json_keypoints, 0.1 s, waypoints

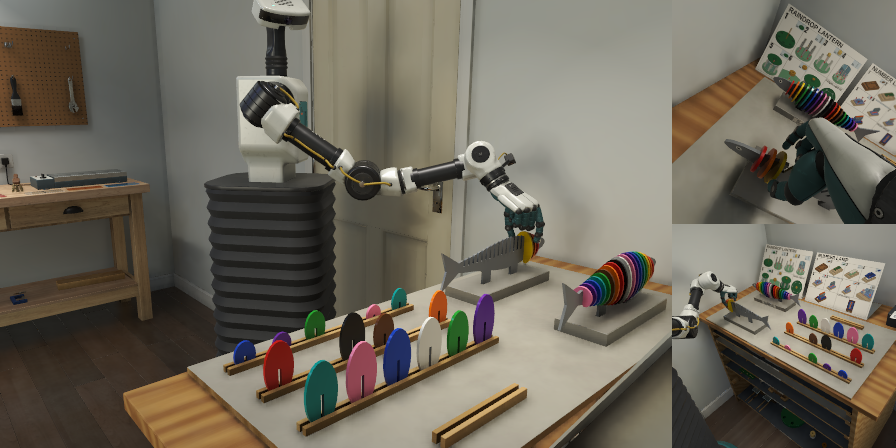R 689 -211 125, 12 10 -99, 77 -64 3, 33, tips 14 14 124, 15 80 125, 6 45 63, -10 43 56, -22 42 51. Base. Camera 488 -1537 439, -20 96 -22, 98 20 -1
{"arm": {"points": [674.3, -223.1, 243.8, 668.3, -194.0, 124.6, 709.4, -228.0, 126.1], "thumb": [14.1, 13.7, 124.2], "index": [14.6, 79.5, 125.5], "middle": [6.5, 44.6, 62.9], "ring": [-10.4, 42.8, 56.0], "little": [-21.9, 41.7, 51.4]}, "base": [0.0, 0.0, 0.000]}

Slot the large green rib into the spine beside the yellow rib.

{"arm": {"points": [674.3, -222.5, 294.5, 667.4, -192.7, 175.1, 710.4, -228.9, 176.8], "thumb": [14.2, 10.7, 124.2], "index": [14.6, 82.2, 125.5], "middle": [6.5, 43.3, 72.8], "ring": [-10.4, 40.3, 63.6], "little": [-20.8, 39.3, 57.7]}, "base": [0.1, 0.2, 0.000]}
